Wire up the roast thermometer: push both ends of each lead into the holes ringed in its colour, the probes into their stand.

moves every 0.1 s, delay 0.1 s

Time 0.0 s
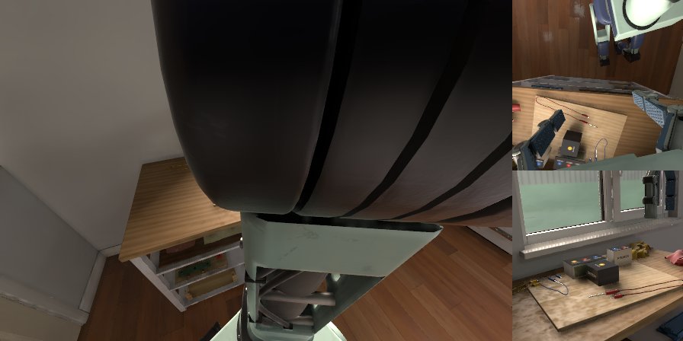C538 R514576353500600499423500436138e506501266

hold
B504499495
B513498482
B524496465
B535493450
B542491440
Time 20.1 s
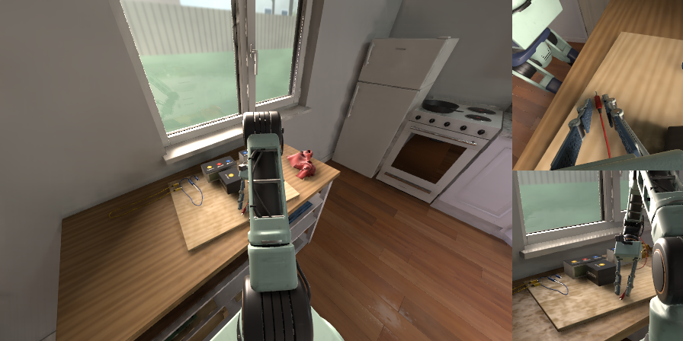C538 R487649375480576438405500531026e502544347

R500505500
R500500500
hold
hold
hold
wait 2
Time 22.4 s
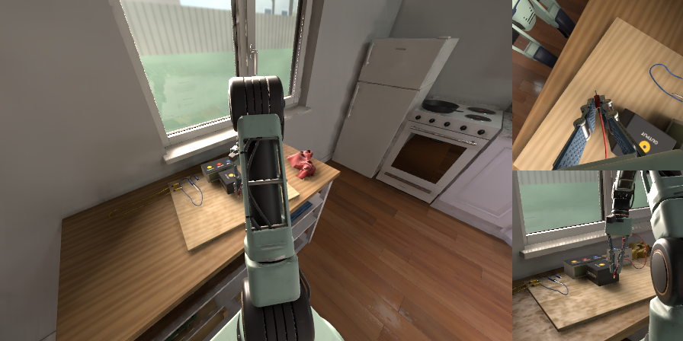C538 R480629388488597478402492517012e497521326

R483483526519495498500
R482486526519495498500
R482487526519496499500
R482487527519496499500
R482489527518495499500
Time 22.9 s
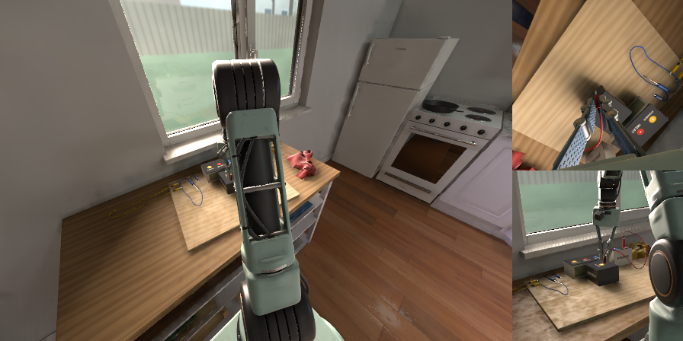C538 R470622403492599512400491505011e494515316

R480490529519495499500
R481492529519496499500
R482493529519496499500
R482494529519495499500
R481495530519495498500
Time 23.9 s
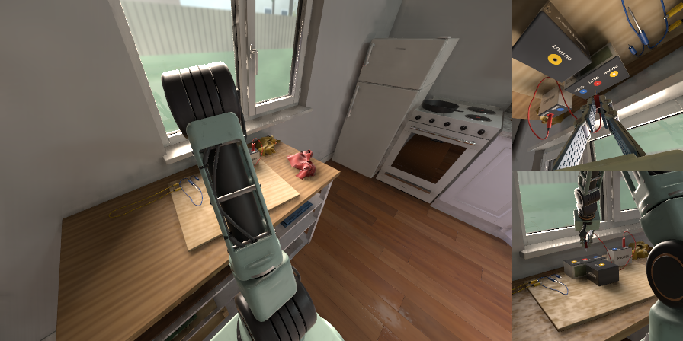C538 R451618434489570570401501484011e476519315

R492516518508498499500
R498515509
R501509502
hold
hold
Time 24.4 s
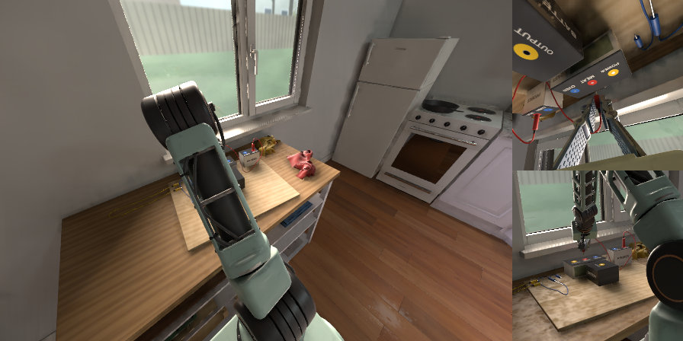C538 R448624439488565575402503482011e468525318

R500501500
hold
hold
R502508500
R503515500
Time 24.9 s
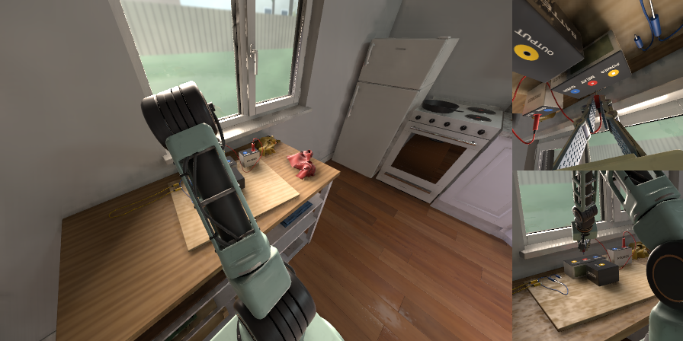C538 R449625439488566575402503482012e468525319

R502514500
R501508499
R500508499
R500508500
R500508499
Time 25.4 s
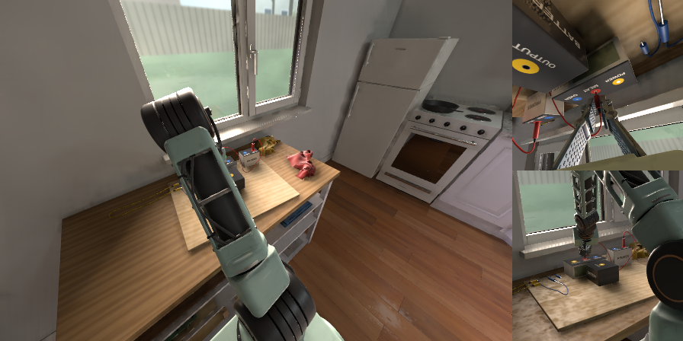C538 R449630439488565575402503482012e466528320

hold
hold
hold
R500507499498500500500
R501511499
R501514498497500499500
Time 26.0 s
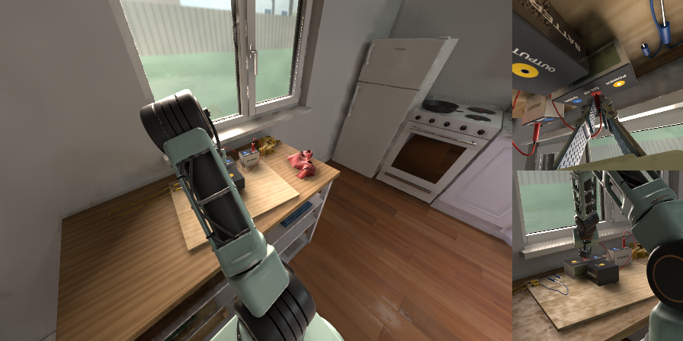C538 R449631440488565575402502482011e465528321

R501516498
hold
R501511498
hold
hold
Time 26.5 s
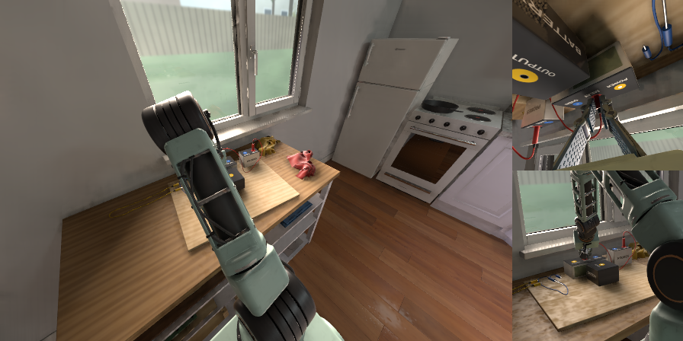C538 R449633440488565575402503482011e465529322

R500505500498500499500
R500499500500500500500
R500498501
hold
hold
R500499500501500500514
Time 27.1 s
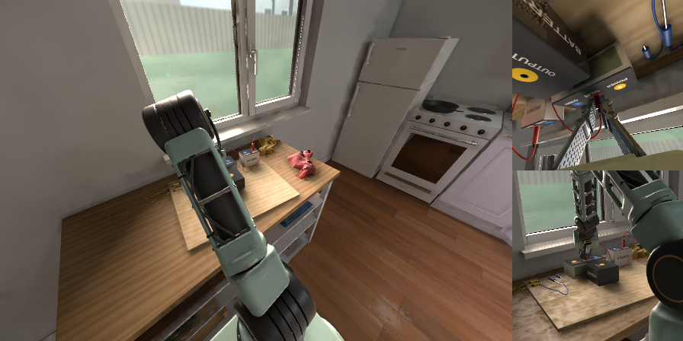C538 R450633439488566575402503482011e466529321

hold
R500501500500500500500
hold
hold
R500500499
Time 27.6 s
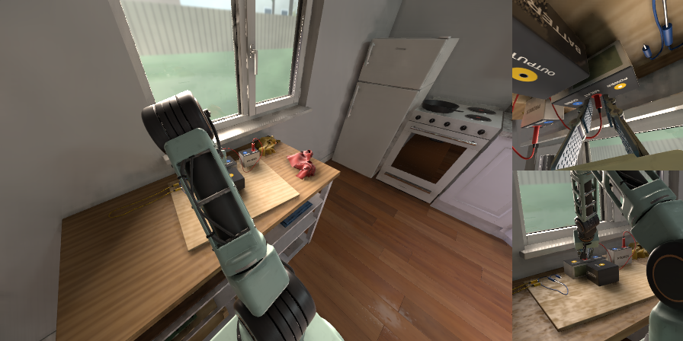C538 R449633439488565575402503482026e465529321

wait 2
R500490496
R500480491499500499500
R499470485496497498500
R495466483493493497504
R490464483490490496500
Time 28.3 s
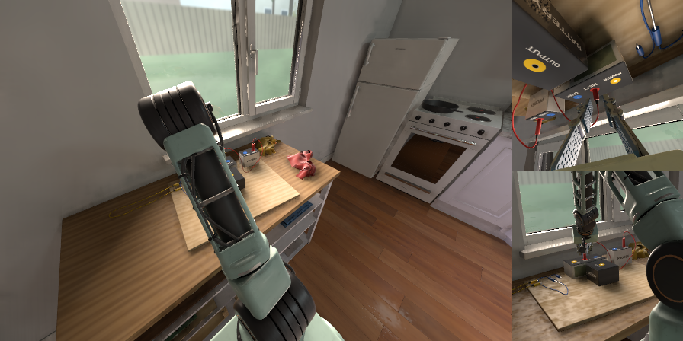C538 R449623435487568572402504479026e475520316

R482465484489489495500
R473474486488488494500
R464487489488488495500
R461502494488488495500
R461515497488488495500
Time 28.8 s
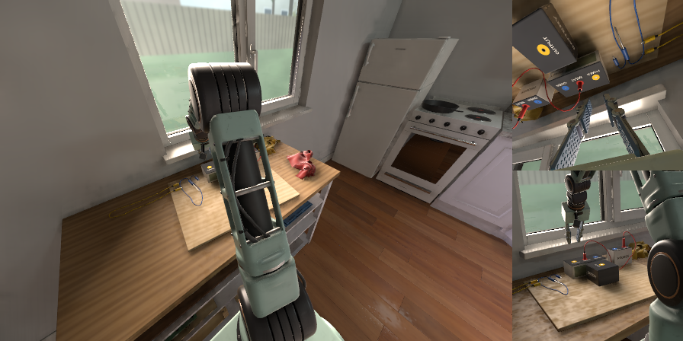C538 R435611427481583553409506458030e486519320

R467526500489488495500
R472532501489488495500
R480536501489489496500
R486538501489489496500
R493532501490490496500
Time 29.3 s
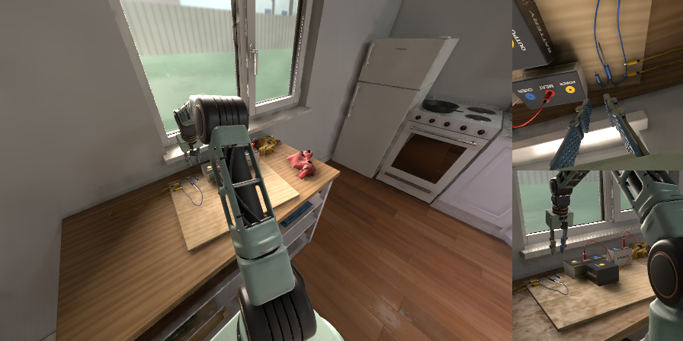C538 R420626427481594529421503438030e479538338

R496522500492491497500
R499511500496495498500
R500504500
hold
R500500500500500500500
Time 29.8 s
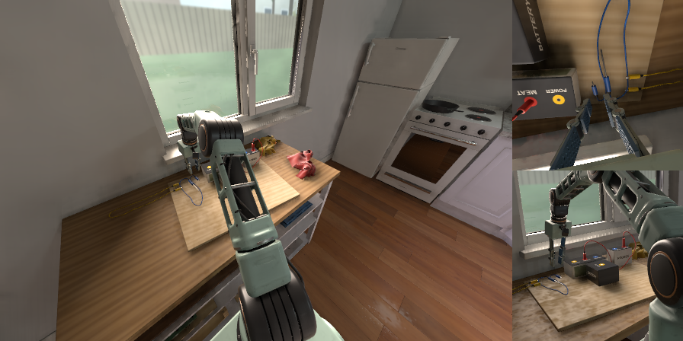C538 R419635427483597518428500431030e477546343

hold
hold
R500510502500501500496
R501520504500503500500
R501526503500504500500
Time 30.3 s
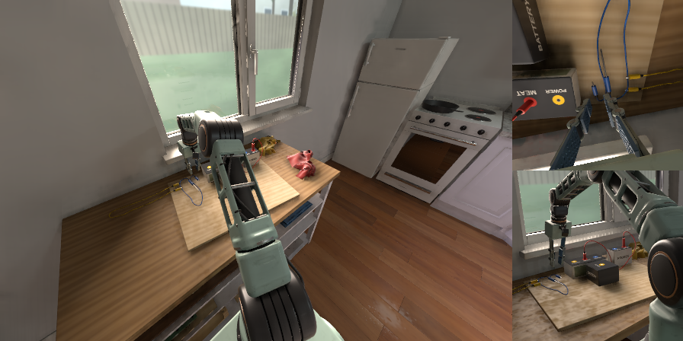C538 R419638428484597517427500431027e476548344

R501523501500504500500
R501520500
R500516501
R500511501
R500508500
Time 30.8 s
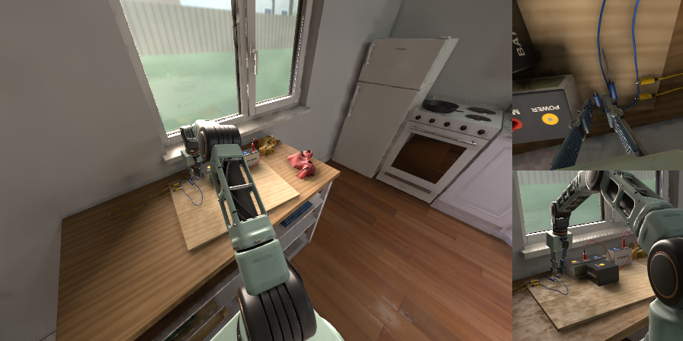C538 R419648428484597518424500435026e475552346

hold
R500501500
hold
R500500500501500500474
hold
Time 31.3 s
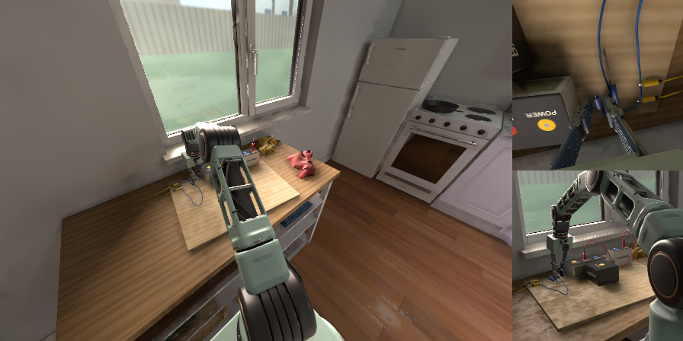C538 R419650428484597518424500435026e475552346

hold
hold
hold
hold
hold
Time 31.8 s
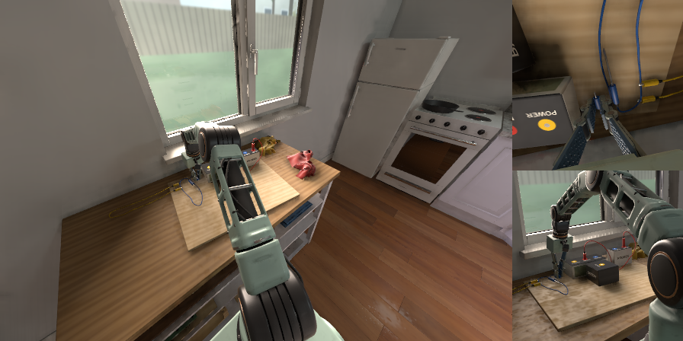C538 R419650428484597519424501435011e475552346

hold
R502494497
R505487493
R512483485
R519484476499499500500e520467486
R525486469499495500500e527464484
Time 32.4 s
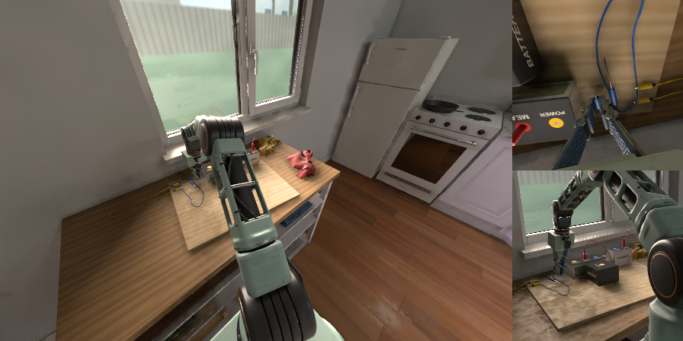C538 R424644422484597519425500434011e480541341

R530489466499490500500
R534493465499488500500
R536495466499487500500
R536497467499487499500
R537498468499488499500
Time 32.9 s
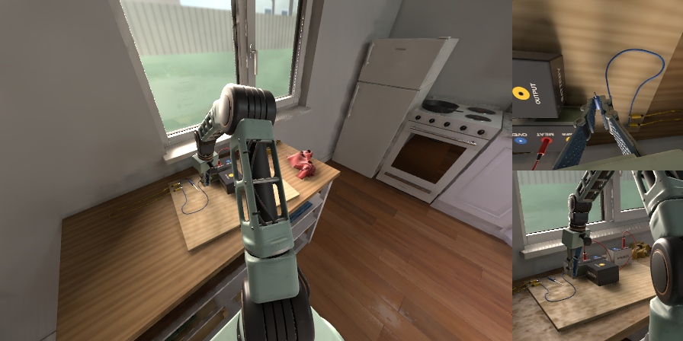C538 R442640403480597515440500420011e497525331

R538499469499488499500
R539500471499488500500
R541502473499487500500
R541503475499488500500
R542506476499488499500
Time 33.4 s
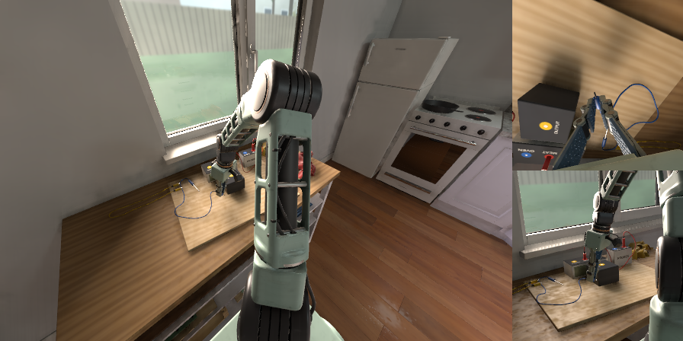C538 R463640387477597510460500408011e513517320

R542508477499487499500
R537511482500487499500
R529514488500489500500
R519516493499493500500
R510514497
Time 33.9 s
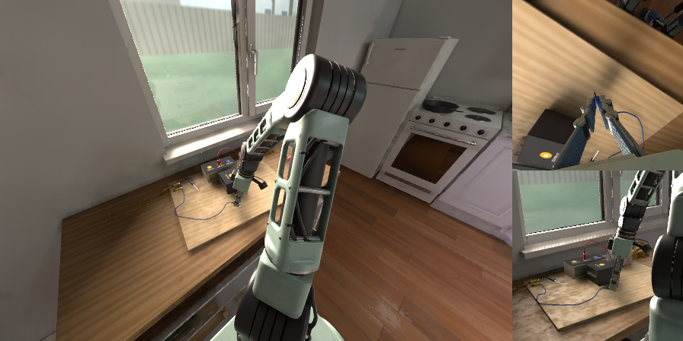C538 R481646378475597505480500402011e524517318

R503511499
R501507500
hold
R500501500
hold
hold
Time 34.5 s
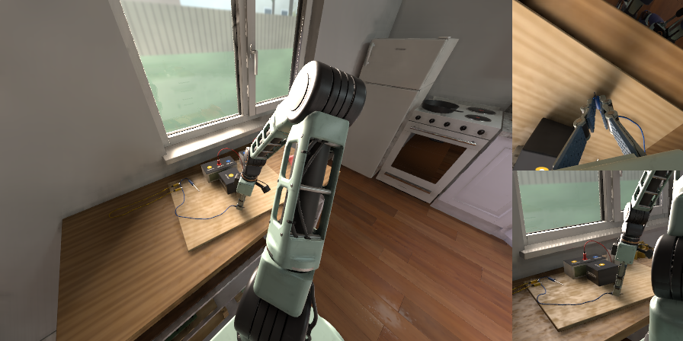C538 R482650378476597505480500402011e525518320

R500501500500500499514
hold
hold
hold
hold
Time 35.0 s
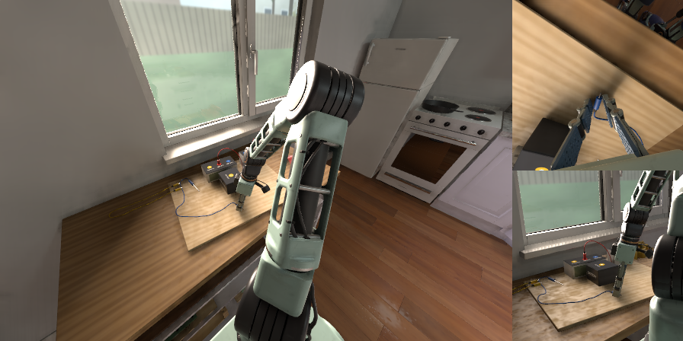C538 R482650378477597505480500402025e524518320

hold
R497490501500500500504
R494479503
R486471508
R476469514500501501500
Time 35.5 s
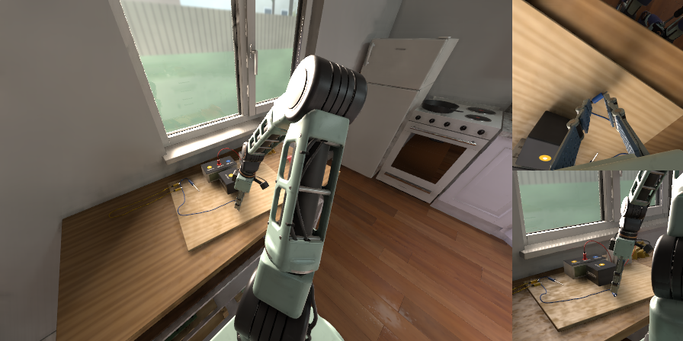C538 R479642380477597505480500402030e522515316

R466472519499504500500e486500503
R460476523499507499500
R457482525499509499500
R455485526500510499500
R454490527500510499500
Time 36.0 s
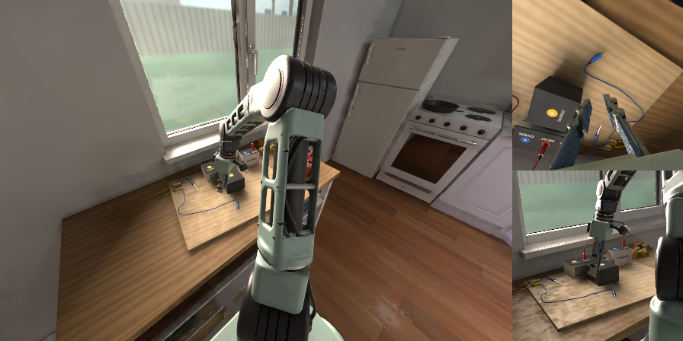C538 R458630392479598507467499406030e511517322

R453494527499510499500
R454498528499510499500
R455501528500509499500
R455504528501509499500
R455507527501510499500
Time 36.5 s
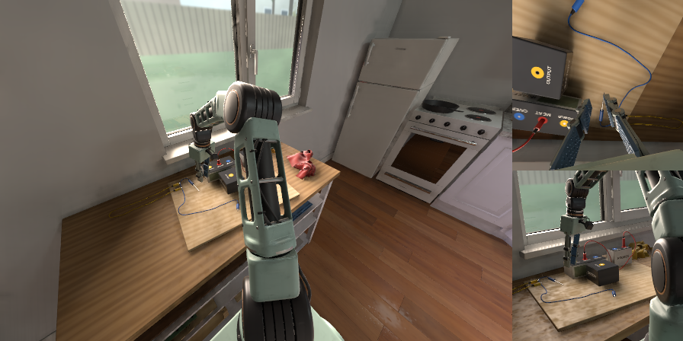C538 R433629408483598508450499413030e492530335

R459510525500510499500
R466511522500509499500
R475511517500509499500
R482509512501509499500
R491505507501506500500
